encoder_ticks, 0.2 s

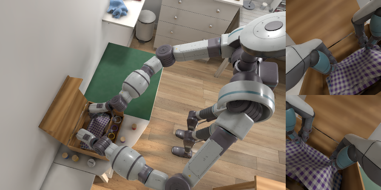R joints 79 -2 -90 64 10 -55 83, 816 301 55, 28 13 -95, 94 15 30, 0, tips 21 47 154, 30 63 155, 6 61 155. L joints 51 57 -47 83 51 -25 21, 810 454 57, 29 -10 -95, -95 10 -30, 0, tips 21 -47 154, 30 -64 155, 5 -60 154. Torso joints 521. Base. Camera 440 741 1328, 7 -49 -87, -95 -29 9
2948,2020,1025,2774,2163,1417,2992,0,21,47,154,30,63,155,6,61,155,2625,2702,1512,2987,2627,1763,2284,0,21,-47,154,30,-64,155,5,-60,154,521,0,0,2048

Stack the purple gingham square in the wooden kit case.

2943,2019,1024,2768,2147,1424,3001,0,22,60,150,29,54,152,6,58,153,2620,2697,1515,2982,2615,1772,2286,0,22,-59,150,29,-53,151,6,-57,153,521,0,0,2048
